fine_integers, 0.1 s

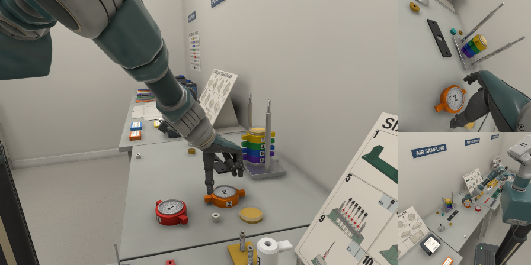R 390 -383 58, 3 -18 -98, 99 17 0, 96, tips 15 -9 124, 24 103 125, 6 104 126, -10 40 66, -22 39 59. Base. Camera -11 -833 388, 56 77 -31, 80 -60 -5
38972,-38332,5832,19300,22845,-1778,9600,1534,-927,12369,2402,10256,12509,590,10358,12552,-989,4020,6606,-2166,3878,5944,0,0,0

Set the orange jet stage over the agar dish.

39033,-38120,3756,19208,22951,-1766,9022,1535,-572,12457,2405,9840,12589,590,10013,12554,-998,4093,6540,-2145,3876,5948,-7,-4,0
